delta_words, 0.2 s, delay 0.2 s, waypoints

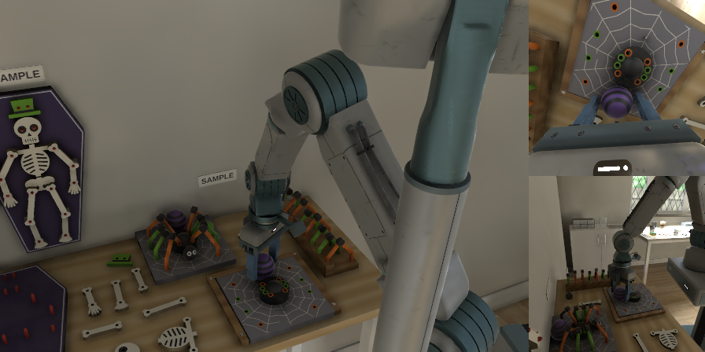R 15 800 930, -1 100 0, -60 -1 -80, 66. Base. Camera 846, 1 52 85, 100 -2 0

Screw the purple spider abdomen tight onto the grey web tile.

R up 1 ccw 54 B500500500
